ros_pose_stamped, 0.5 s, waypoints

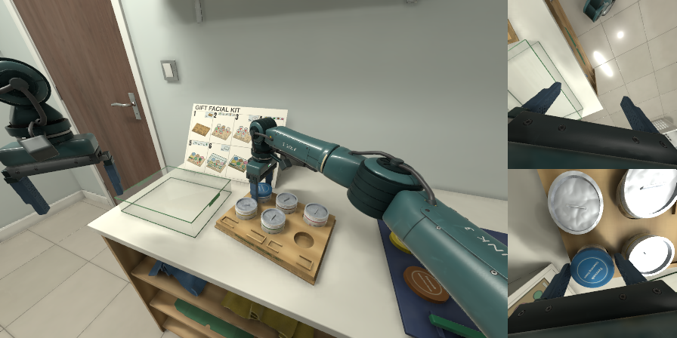R 595 -20 45, 0 0 -100, -85 53 0, 78. L 400 350 174, 0 0 -100, -50 87 0, 110. Base. Camera 121 1 399, 87 1 -49, 1 -100 0
right_pose: {position: {x: 0.5950, y: -0.0203, z: 0.0454}, orientation: {x: 0.483, y: -0.876, z: 0.001, w: 0.000}}
right_gripper: {position: 0.0784}
left_pose: {position: {x: 0.3995, y: 0.3502, z: 0.1735}, orientation: {x: 0.258, y: -0.966, z: -0.002, w: 0.002}}
left_gripper: {position: 0.1100}
base: {forward: 0.0000, left: 0.0000, turn_left: 0.000}

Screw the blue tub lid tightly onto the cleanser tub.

right_pose: {position: {x: 0.5952, y: -0.0203, z: 0.0581}, orientation: {x: 0.711, y: -0.703, z: 0.001, w: 0.000}}
left_pose: {position: {x: 0.3989, y: 0.3499, z: 0.1742}, orientation: {x: 0.258, y: -0.966, z: -0.002, w: 0.001}}
base: {forward: -0.0001, left: 0.0001, turn_left: 0.000}
